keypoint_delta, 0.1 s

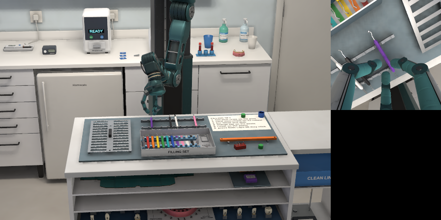R -59 1052 2330, -12 99 -1, -57 -6 82, 21, tips 0 -18 152, 17 10 153, -16 9 152. Base. Camera 1139, 0 41 91, 100 0 0

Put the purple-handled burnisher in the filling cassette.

R500503500502500496497500504t500501500i500500500m500500500 B500500500
